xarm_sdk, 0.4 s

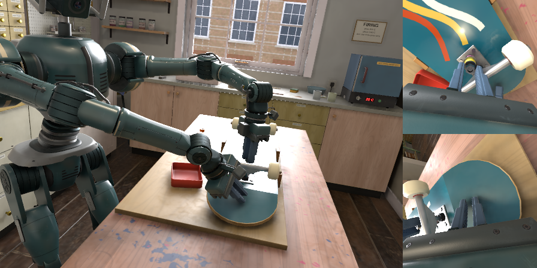R 639 136 70, 36 59 -72, 18 -80 -57, 11. L 583 267 129, -1 0 -100, 86 -52 -1, 23. Base. Camera 946 -551 492, -53 78 -32, 81 58 10
right.set_servo_cartesian([639.1, 135.6, 69.9, -141.5, -23.5, -4.6])
right.set_gripper_position(88)
left.set_servo_cartesian([583.0, 266.8, 129.3, -179.5, 0.4, 59.0])
left.set_gripper_position(176)
base.move(0.0, 0.0, 0.0)

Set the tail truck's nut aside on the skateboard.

right.set_servo_cartesian([639.0, 135.7, 66.9, -141.7, -23.4, -4.5])
right.set_gripper_position(89)
left.set_servo_cartesian([583.8, 266.5, 130.0, -179.7, 0.6, 14.4])
